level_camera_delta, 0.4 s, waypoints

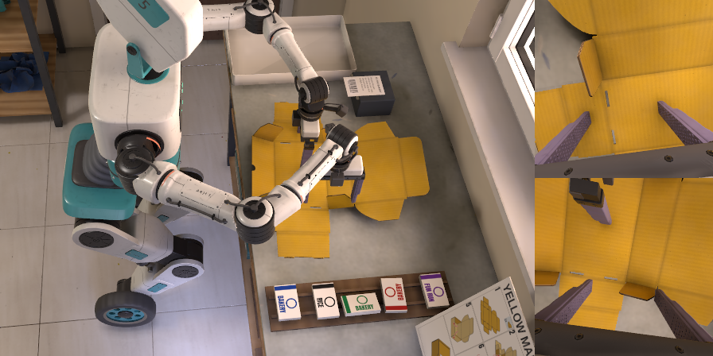R 282 1548 975, 4 100 0, 100 -4 3, 118. L 221 1598 1170, 0 100 0, 2 0 -100, 127. Base. Camera 1613, 6 83 55, 100 -7 0

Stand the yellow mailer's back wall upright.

R466498491501483488498 L500518502503498501501 B500500500
